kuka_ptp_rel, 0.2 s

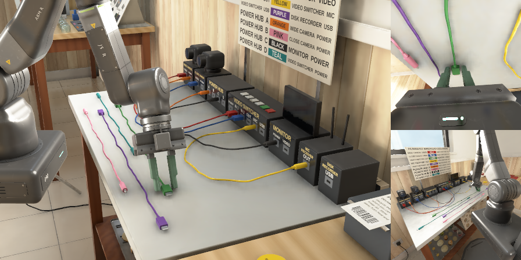R joints 8 44 120 -83 24 141, 469 -157 16, 16 -43 -89, 94 34 0, 28. Torso joints 430. Camera 549 -1052 534, -1 92 -40, 100 1 0

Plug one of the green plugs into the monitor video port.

GRIP(0.0)
